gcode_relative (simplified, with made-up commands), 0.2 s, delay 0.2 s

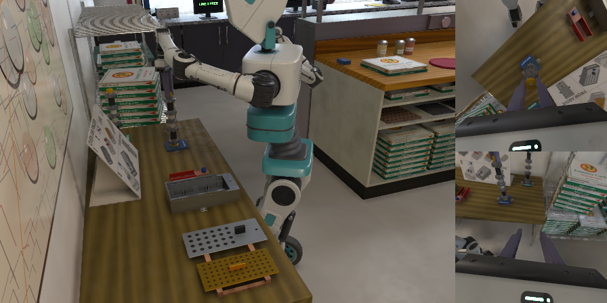R 261 -441 285, 63 32 -71, 45 -89 -1, 50. L 524 -50 275, 0 0 -100, 1 100 0, 27. Base. Camera -152 1473 818, 23 -86 -46, -97 -24 -3

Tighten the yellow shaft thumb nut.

T2 G91 G1 X-0.1 Y0.2 Z-0.3 A0.1 B-0.1 C-8.6 S0.5
